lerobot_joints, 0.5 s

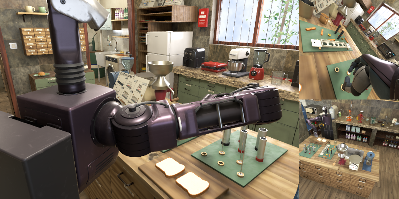R joints 102 53 -119 103 58 -43 59, 560 -208 1089, 3 1 -100, 99 15 3, 6, tips 14 26 91, 15 53 92, 6 37 62, -8 34 55, -19 34 49. Torso joints 814. Base. Camera -278 -389 1537, 83 45 -33, 47 -88 -1
{"j1.pos": 102.3, "j2.pos": 53.2, "j3.pos": -119.3, "j4.pos": 102.8, "j5.pos": 58.2, "j6.pos": -43.0, "j7.pos": 58.8, "grip.pos": 8, "thumb_x.pos": 14.3, "thumb_y.pos": 26.3, "thumb_z.pos": 90.8, "index_x.pos": 14.8, "index_y.pos": 53.3, "index_z.pos": 92.2, "middle_x.pos": 5.6, "middle_y.pos": 36.7, "middle_z.pos": 61.8, "ring_x.pos": -8.4, "ring_y.pos": 34.0, "ring_z.pos": 55.2, "little_x.pos": -18.6, "little_y.pos": 34.2, "little_z.pos": 48.7, "t1.pos": 813.6, "forward.pos": 0.0, "left.pos": 0.0, "turn_left.pos": 0.0}

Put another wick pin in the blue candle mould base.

{"j1.pos": 101.0, "j2.pos": 64.4, "j3.pos": -120.6, "j4.pos": 85.1, "j5.pos": 83.9, "j6.pos": -29.5, "j7.pos": 18.4, "grip.pos": 8, "thumb_x.pos": 14.2, "thumb_y.pos": 26.2, "thumb_z.pos": 90.8, "index_x.pos": 14.8, "index_y.pos": 53.2, "index_z.pos": 92.2, "middle_x.pos": 5.6, "middle_y.pos": 36.8, "middle_z.pos": 61.9, "ring_x.pos": -8.5, "ring_y.pos": 34.0, "ring_z.pos": 55.2, "little_x.pos": -18.2, "little_y.pos": 34.2, "little_z.pos": 48.0, "t1.pos": 814.6, "forward.pos": -0.1, "left.pos": -0.2, "turn_left.pos": 0.0}
